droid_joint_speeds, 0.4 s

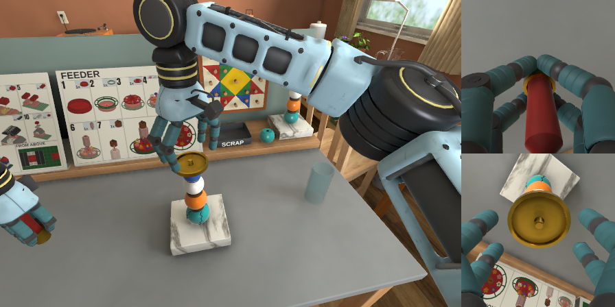R joints 112 10 -85 70 108 -105 -61, 481 -4 253, 0 0 -100, -57 82 0, 72, tips 18 -44 131, 19 45 131, -19 44 131, -19 -44 131. L joints 123 64 -124 101 -77 83 88, 471 332 93, 0 0 -100, 57 82 0, 0, tips 20 6 130, 19 -8 130, -19 -8 130, -19 9 130. Torso joints 571. Base. Head -11 38. Camera 138 -15 504, 77 -16 -62, -20 -98 0

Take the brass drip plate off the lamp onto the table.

[-0.09, 0.04, -0.03, 0.13, -0.05, 0.09, 0.06, 0.35, 0.000, 0.000, 0.000, 0.000, 0.000, 0.000, 0.000, 0.000, 0.000, 0.000, 0.000, 0.000, -0.37, 0.02, 0.04, 0.01, -0.21, -0.27, 0.04, 1.00, 0.000, 0.003, 0.003, 0.000, -0.006, 0.003, 0.000, -0.008, 0.005, 0.000, 0.005, 0.003, 0.001, 0.000, 0.000, 0.000, 0.00, 0.00]
